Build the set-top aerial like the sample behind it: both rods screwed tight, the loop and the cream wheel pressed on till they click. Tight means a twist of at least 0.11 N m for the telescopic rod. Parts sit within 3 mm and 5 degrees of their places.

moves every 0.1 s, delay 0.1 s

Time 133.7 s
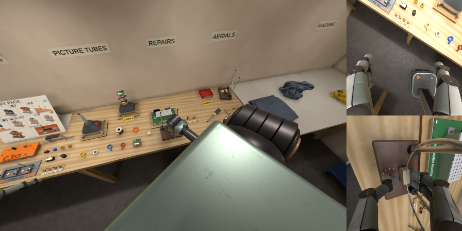C553 R495693362491594533477466591026t500478646i512521646m488521647e556630286 L348636257477595520573503569126t500575645i512426647m488426647e405617189 E456553

R502501493496500499500
hold
R501500499499500500500
hold
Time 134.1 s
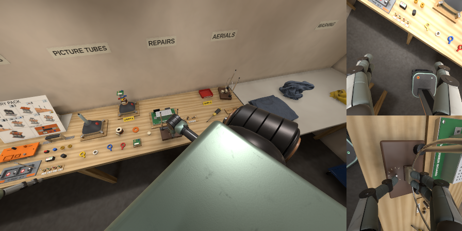C553 R495693360492595529477470592026t500478646i512521646m488521647e556630286 L348636257477595520573503569126t500575645i512426647m488426647e405617189 E456553

hold
hold
R501502500
R501506500
R500508499
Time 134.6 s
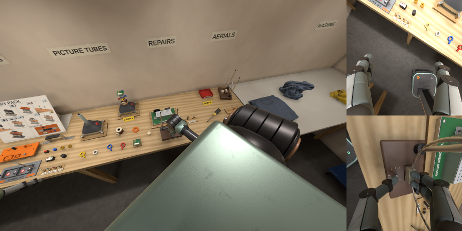C553 R495694361492595530477469592025t500478646i512521646m488520646e556630287 L348636257477595521573503569126t500575645i512426647m488426647e405617189 E456553

R501510498
R501513498m500501501
R502515499i500500501
R501515499
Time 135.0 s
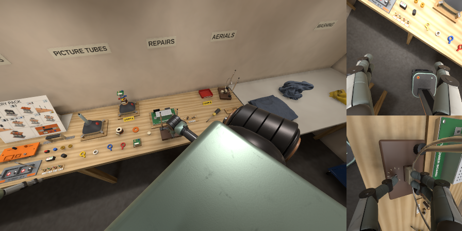C553 R495695362492594532477467591026t500478646i512521645m488521645e555631287 L348636258477595521573503569126t500575645i512426647m488426647e405617191 E456553

Ri500500502
Rm500500502
hold
R502513499t500495500i500506503m500506503
R502510499t500493500i500510503m500510503
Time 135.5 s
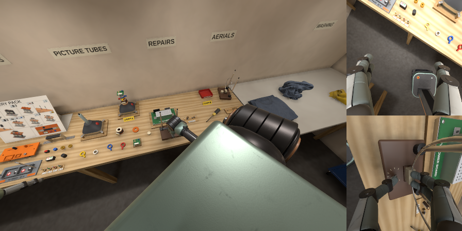C553 R495695362491594533477466591027t500477646i512521646m488521645e555631287 L348636258477595521573503569126t500575645i512426647m488426647e405617191 E456553

R502505499i500511503m500511503
R501500501i500511502m500511502
R501495502i500510502m500510502
R502488498m500505500
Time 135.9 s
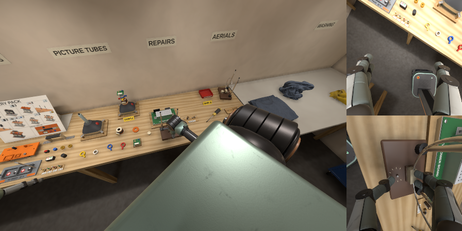C553 R496694360492595530477469592044t500471646i512532648m488532648e556630286 L348636257477595520573503569126t500575645i512426647m488426647e405617190 E456553

R503481491i500498499m500498499
R505476481i500495499m500495499
R505473475500499500500i500495499
R499477474499494499500i500497499
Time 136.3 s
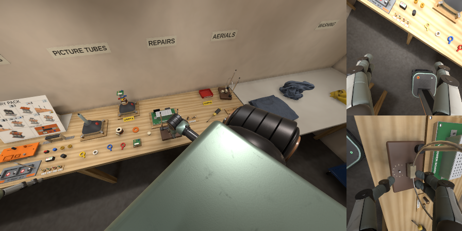C553 R497685354492595530476469592042t500471646i512530647m488530647e560630282 L348635257477595521573503569126t500575645i512426647m488426647e405617189 E456553

R490484475499487498500
R476494477499477497500
R464502480498469496500
R455506490495464495500
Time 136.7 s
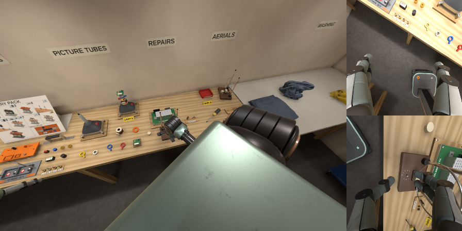C553 R488682344488596525449472581040t500471646i512528647m488529647e551632274 L348636257477595520573503569126t500575645i512426647m488426647e405617189 E456553

R450506502493461493500
R446505519493458490500
R446505530494457488500
R451506535497459488500
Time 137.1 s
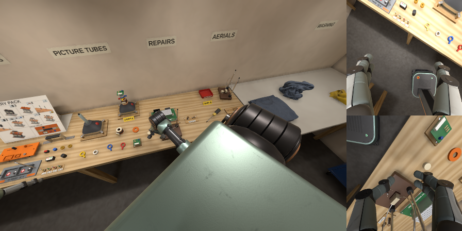C553 R466685350491599509410488541040t500471646i512528646m488529647e526631288 L348636257477595521573503569126t500575645i512426647m488426647e405617190 E456553

R459509534500462490500
R470516526502469494500
R481522517502479496500
R491523509501489498500
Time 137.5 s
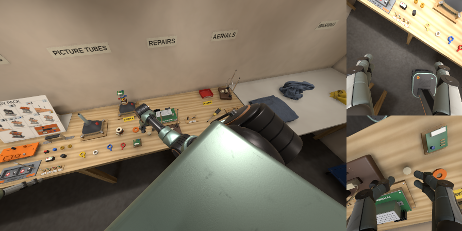C553 R453691361499600507400499499040t500471646i512528646m488529647e510623301 L349636257477595520573503569126t500575645i512426647m488426647e406617189 E456553

R497518504501496500500
R501510501
hold
R502499500500500500500
